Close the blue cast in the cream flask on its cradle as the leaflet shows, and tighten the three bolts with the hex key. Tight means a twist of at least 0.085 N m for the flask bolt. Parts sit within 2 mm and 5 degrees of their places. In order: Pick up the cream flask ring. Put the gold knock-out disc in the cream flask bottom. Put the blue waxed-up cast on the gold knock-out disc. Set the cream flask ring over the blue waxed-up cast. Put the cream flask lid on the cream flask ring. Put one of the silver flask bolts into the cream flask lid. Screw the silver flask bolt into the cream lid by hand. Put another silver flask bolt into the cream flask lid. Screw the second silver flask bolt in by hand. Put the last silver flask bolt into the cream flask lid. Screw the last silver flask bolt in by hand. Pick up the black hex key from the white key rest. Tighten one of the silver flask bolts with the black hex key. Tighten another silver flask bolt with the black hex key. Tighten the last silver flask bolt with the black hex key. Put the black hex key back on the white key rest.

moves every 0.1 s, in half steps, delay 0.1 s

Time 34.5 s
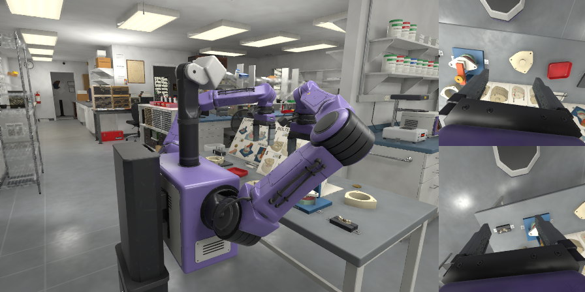C512 R570558453500600500451500587094e559521372 L551558534500600500451500587094e468518536

hold
R500496500 L500496500
R500488500e500488500 L500486500e500488500
R500474500e500472500 L500472500e500472500
R500458500e500456500 L500458500e500456500
R499444498e498446501 L500444500e500446497
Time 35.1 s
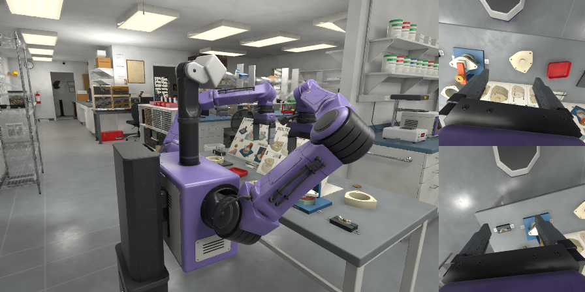C512 R570556453500600500451500587094e559519372 L551556534500600500451500587094e468516536

R499434498e497442502 L500434500e502442496
R500432500e497442502 L500434500e502442496
R500438500e498442501 L499438498e500444497
R500442500e498444501 L499442498e499444498
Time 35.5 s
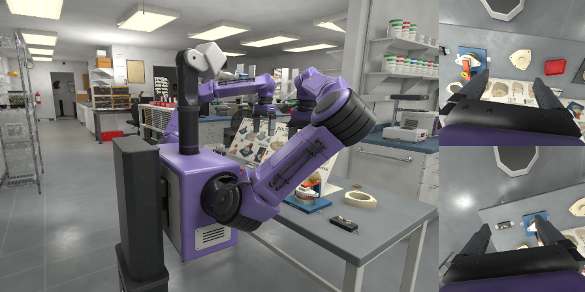C512 R570547453500600500451500587094e558510372 L551546534500600500451500587094e468507536

R500448500e500446500 L500446500e498446501
R500446500e500446500 L500448500e500446500
R500446500e500446500 L500448500e500446500
R500446500e500446500 L500446500e500446500
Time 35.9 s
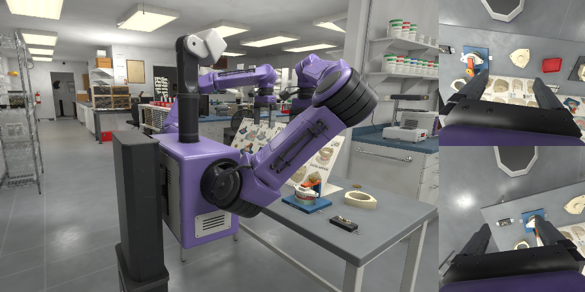C512 R570537453500600500451500587094e558501372 L551537534500600500451500587094e468498535

R500448500e500446500 L500446500e498446501
R500446500e500446500 L500446500e498446501
R500448500e502446499 L500448500e498446501
R500446500e502446499 L500446500e498446501
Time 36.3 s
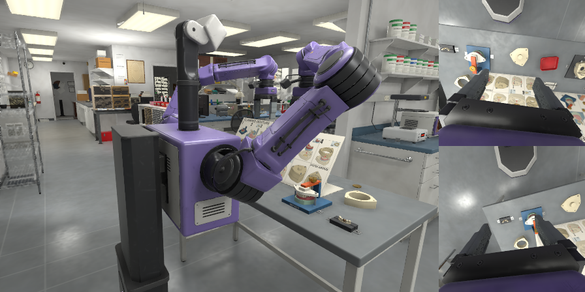C512 R570529453500600500451500587094e558492372 L551528534500600500451500587094e468489535

R500448500e502446499 L500448500e498446501
R500454500e503448498 L500454500e498448504
R500466500e503458498 L500466500e498458504
hold
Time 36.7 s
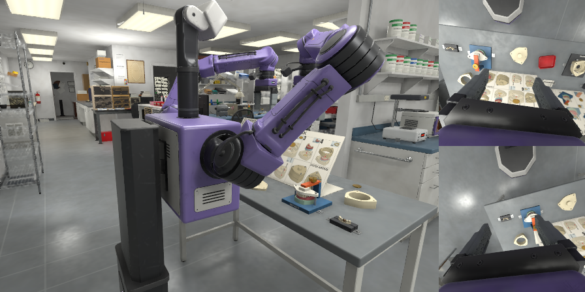C512 R570520453500600500451500587094e558484372 L551520534500600500451500587094e468480536

hold
L500498500
R500498500
hold
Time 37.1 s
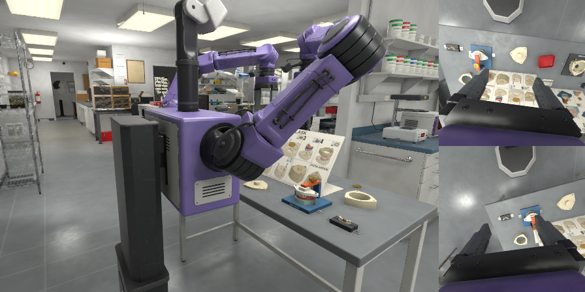C512 R570518453500600500451500587094e559481372 L551518534500600500451500587094e468477536

hold
B500500499
B503500492
B507500480
B512500467
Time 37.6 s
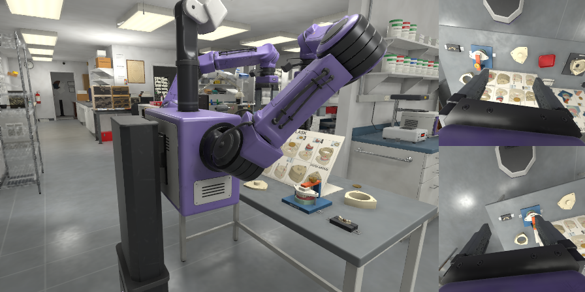C512 R570518452500600500452500588094e559481371 L552518533500600500452500588094e469477536

R506502498 B516499454
L508500497 B520499443
R504500495 B523499435
B526498430
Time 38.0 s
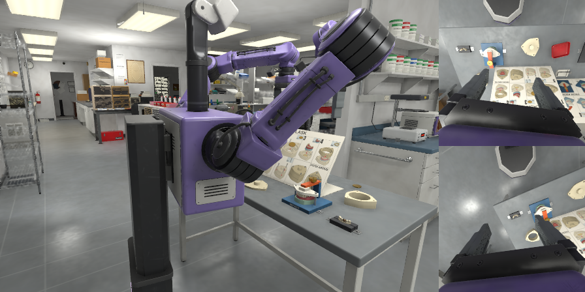C512 R579518440500600500465500594094e556481363 L573518522500600500466500594094e489477538

B527498425
B527498424
L500500497 B527498426
R499500498 B526498428
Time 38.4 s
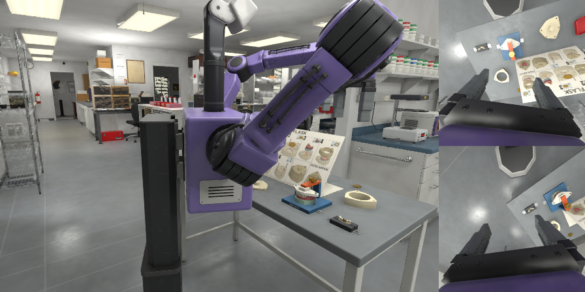C512 R589518419500600500487500599094e549481349 L602518500500600500487500599094e522477535

B524498434
B521499442
B517499453
B513499464
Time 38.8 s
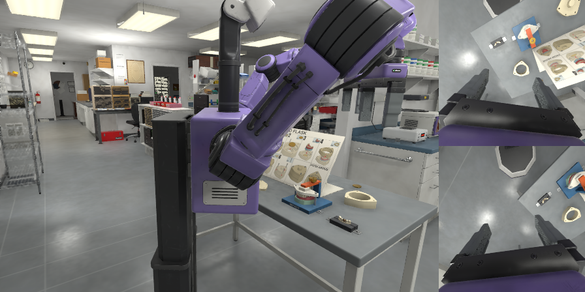C512 R594518399500600500506500600094e541481338 L622518477500600500506500600094e551477525

L496498505 B509500476
R498498504 L496498505 B504500490
R499498506 L498498507
hold
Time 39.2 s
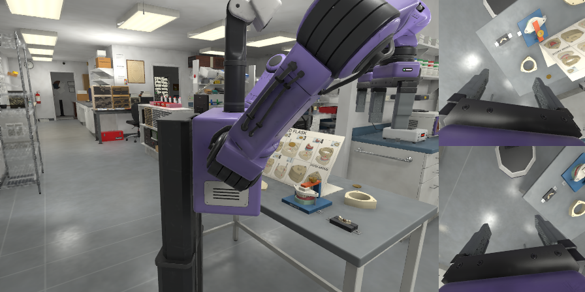C512 R594518393500600500512500599094e537481334 L627518469500600500512500599094e561477521

hold
hold
hold
hold
